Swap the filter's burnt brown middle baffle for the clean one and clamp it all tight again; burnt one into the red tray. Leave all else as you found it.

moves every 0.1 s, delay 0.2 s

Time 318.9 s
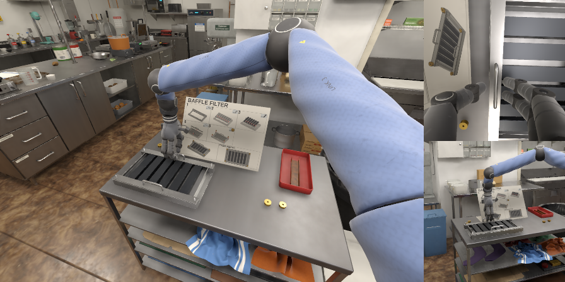C535 R456639428500600500465500406032t500472676i515527678m485527678e548518380 E491535

R492482514500490500500
R487488527500481500500
R482495538500472500500e455499495
R479498546500465500500
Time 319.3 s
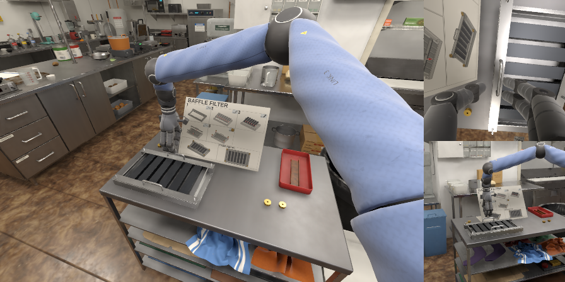C535 R453631435500600500478500402032t500472676i515527678m485527678e543513379 E491535

R477498550501463500500
R478500550502464500500
R478505549502464500500
R481514541502469500500
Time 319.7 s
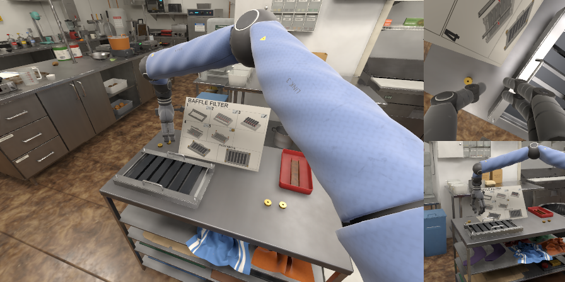C535 R445631455500600498529498404032t500472676i515527678m485527678e518516375 E491535

R485527529502477500500e451555493
R491533517502486500500
R496530507502494500500
R500520501
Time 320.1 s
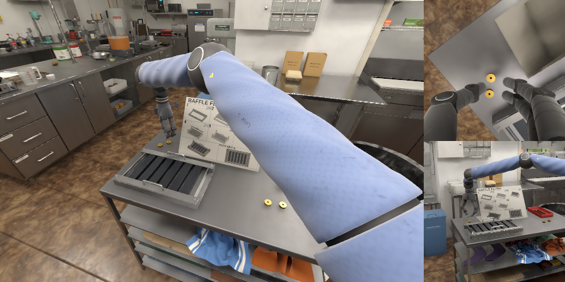C535 R439641468500600498560498420032t500472676i515527678m485527678e498534371 E491535

R501511498
R501505497
hold
hold
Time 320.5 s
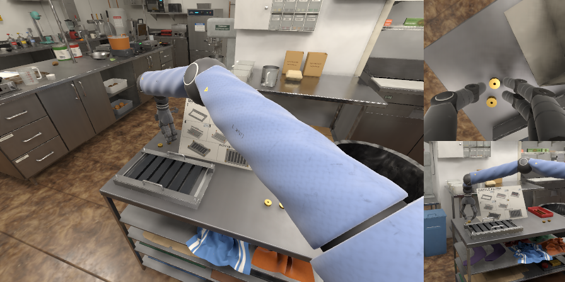C535 R439647469500600499561499421032t500472676i515527678m485527678e497538372 E491535

hold
R500499498
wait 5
R501499498
R502499497
hold
R501499498
